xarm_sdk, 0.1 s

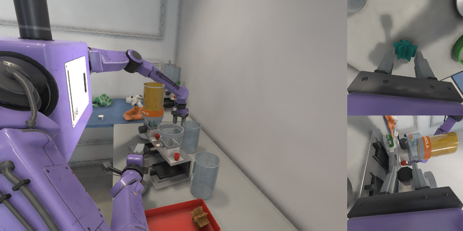R 300 103 140, 24 97 0, 0 0 100, 33. L 561 491 61, 0 0 -100, -69 73 0, 46. Base. Camera 253 -525 538, 24 90 -36, 97 -22 8
right.set_servo_cartesian([299.7, 102.5, 140.2, 90.0, -0.3, 166.2])
right.set_gripper_position(300)
left.set_servo_cartesian([560.5, 490.8, 61.0, -179.8, -0.1, -136.7])
left.set_gripper_position(420)
base.move(0.0, 0.0, 0.0)

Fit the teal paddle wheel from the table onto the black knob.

right.set_servo_cartesian([299.3, 102.3, 140.4, 90.0, -0.2, 166.1])
right.set_gripper_position(0)
left.set_servo_cartesian([560.7, 490.9, 51.4, -179.7, 0.0, -136.7])
